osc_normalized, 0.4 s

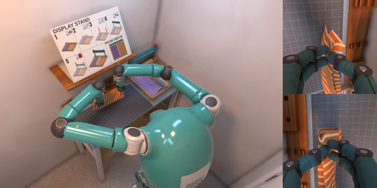R 509 94 188, 22 -13 -97, -94 -30 -18, 0, tips 0 -10 144, 12 3 145, -12 4 146. L 465 265 186, 31 -2 -95, 94 13 30, 0, tips 0 3 145, 12 -10 145, -12 -9 146. Base. Camera -337 473 1270, 53 -35 -77, -46 -88 8

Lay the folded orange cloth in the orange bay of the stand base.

[0.000, 0.000, 0.000, 0.000, 0.000, 0.000, 1.00, 0.000, 0.000, 0.000, 0.000, 0.000, 0.000, 0.000, 0.000, 0.000, 0.000, 0.000, 0.000, 0.000, 0.000, 0.000, 1.00, 0.000, 0.000, 0.000, 0.000, 0.000, 0.000, 0.000, 0.000, 0.000, -0.042, -0.319, -0.322]
